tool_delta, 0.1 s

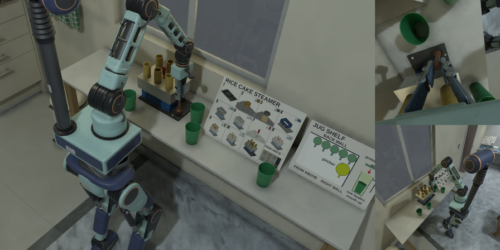R 38 1169 1446, -1 100 0, -65 -1 -76, 18. Base. Camera 1308, 4 69 72, 100 -6 0

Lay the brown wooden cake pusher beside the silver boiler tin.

R500500507500500500484 B500500500
